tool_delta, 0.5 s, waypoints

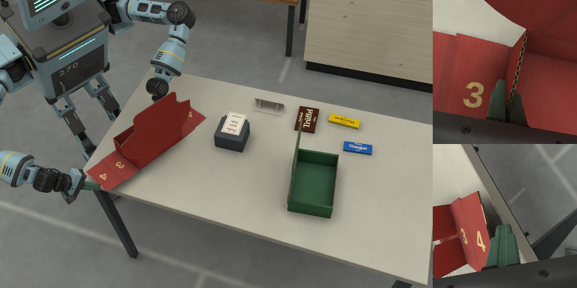R -579 1420 929, 63 72 29, -52 67 -53, 0. L -297 1427 1211, 16 94 -29, -69 -10 -71, 2. Base. Camera 1445, -6 78 62, 100 7 0

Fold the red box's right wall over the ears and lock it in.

R500493505500500500501 L498498509500498500498 B500500500
